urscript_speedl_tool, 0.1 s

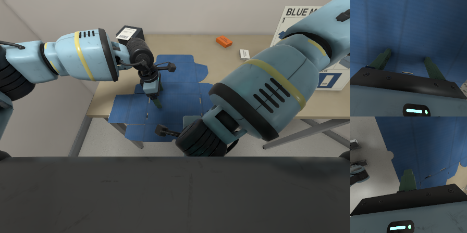R 47 403 147, 0 90 43, -1 -43 90, 0. L -69 428 330, 18 98 0, -1 0 -100, 89. Base. Head 0 62. Camera 444, 0 88 47, 100 0 0

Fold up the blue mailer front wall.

speedl(in_tool([0.041, -0.155, 0.000, -0.50, 0.01, -0.02]), a=5) # right
rq_move(255) # right
speedl(in_tool([0.000, 0.000, 0.000, 0.00, 0.00, 0.00]), a=5) # left
rq_move(47) # left
set_base([0.000, 0.000, 0.00])
set_head([0.00, 0.00])
